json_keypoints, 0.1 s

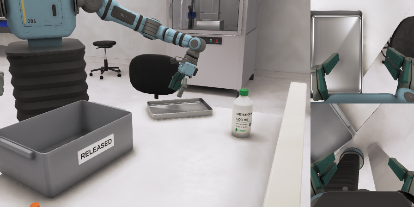R 553 -212 1126, 0 0 -100, 0 -100 0, 120. L 240 533 962, -8 -40 -91, -98 18 0, 108. Camera 1511 -27 1390, -89 32 -33, 34 94 -1
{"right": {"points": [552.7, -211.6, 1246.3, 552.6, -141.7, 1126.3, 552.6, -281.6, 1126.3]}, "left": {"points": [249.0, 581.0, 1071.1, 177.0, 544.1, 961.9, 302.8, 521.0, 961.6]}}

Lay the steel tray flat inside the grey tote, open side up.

{"right": {"points": [552.9, -211.6, 1246.2, 552.8, -141.7, 1126.2, 552.8, -281.6, 1126.2]}, "left": {"points": [250.0, 581.6, 1052.9, 197.7, 541.1, 943.5, 284.3, 525.3, 943.4]}}
